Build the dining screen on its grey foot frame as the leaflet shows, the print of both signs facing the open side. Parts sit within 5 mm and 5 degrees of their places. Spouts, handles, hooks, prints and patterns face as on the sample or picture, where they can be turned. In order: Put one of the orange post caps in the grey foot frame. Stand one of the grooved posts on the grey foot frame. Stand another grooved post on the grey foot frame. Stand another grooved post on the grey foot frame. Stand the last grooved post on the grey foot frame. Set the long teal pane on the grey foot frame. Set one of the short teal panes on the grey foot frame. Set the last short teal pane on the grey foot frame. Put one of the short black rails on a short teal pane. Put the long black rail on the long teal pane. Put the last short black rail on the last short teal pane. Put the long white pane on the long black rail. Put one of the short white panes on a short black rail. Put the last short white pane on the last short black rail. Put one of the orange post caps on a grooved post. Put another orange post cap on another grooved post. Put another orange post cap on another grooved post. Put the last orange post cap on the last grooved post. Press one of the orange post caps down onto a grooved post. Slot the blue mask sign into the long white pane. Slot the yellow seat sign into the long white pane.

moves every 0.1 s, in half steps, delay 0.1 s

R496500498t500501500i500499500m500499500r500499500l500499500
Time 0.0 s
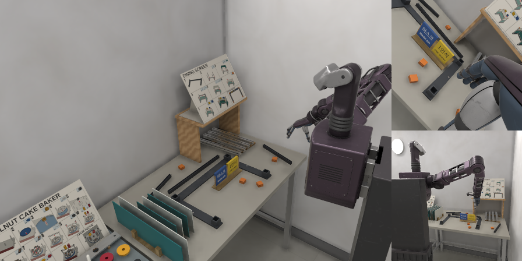C529 R608708591500600500415500552081t513490603i518589604m503590605r489590602l476588586e671622551

R492506497500502500500t500512501i500488501m500488500r500488500l500491504
R484516497500508500500t500511501i500486501
R468534496500516500500t500514500i500487500m500488500r500489500l500493504
R450554498500526498500t500512500i500489500m500488500r500489500l501487503
R432570499500534498500t500511500i500495500m500488500r500489500l501489502
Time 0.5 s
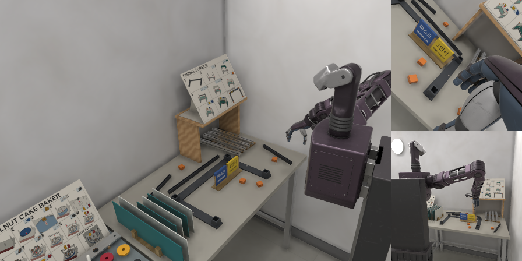C529 R604713591500600500419500558058t513504604i518573605m503576605r490577602l476579590e672628552

R422578502500540500500i500495500m500495500r500495500
R418580502502542500500t500502500i500499500r500496500
R418582500502544500500t500509499i500494499m500499499
R422578500502542500500t500501500i500499500m500499500
R430572499502538500500t501509499i500494500m500496500
